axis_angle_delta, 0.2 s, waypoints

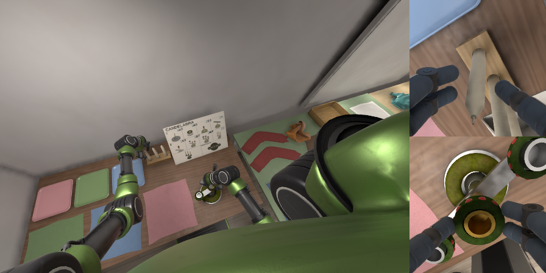R 279 -131 184, -1 -3 -100, -47 -88 3, 45, tips 0 -31 145, 12 31 147, -12 31 147. L 630 191 151, -3 2 -100, 81 -58 -4, 35, tips 0 25 144, 12 -26 146, -12 -27 146. Base. Head -20 58. Camera 97 -24 1039, 50 -18 -85, -34 -94 0

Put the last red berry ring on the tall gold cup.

right position: 0.0 -0.1 -0.6; gripper: 3.0; thumb: 0.0 1.1 -0.2; index: 0.0 -1.0 -0.2; middle: 0.0 -1.0 -0.2
left position: 0.0 0.0 -1.2; rotation: 0.17 -0.98 0.07 0.1; gripper: 3.9; thumb: 0.0 0.4 0.1; index: 0.0 -0.1 0.0; middle: 0.0 -0.1 0.1
base: 0.0 0.0 0.0
head: -0.1 0.0
